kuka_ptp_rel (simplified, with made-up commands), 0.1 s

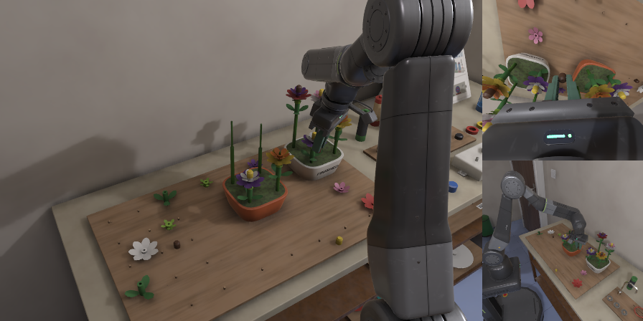R joints 2 34 80 9 58 -49, 595 -51 199, 15 13 -98, -68 73 -1, 15. Torso joints 456. Base. Camera -200 301 794, 78 -15 -60, -19 -98 0

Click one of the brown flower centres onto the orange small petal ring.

PTP_REL {A1 -2.30, A2 -1.03, A3 0.22, A4 -0.46, A5 0.50, A6 2.60}
GRIP(0.3)
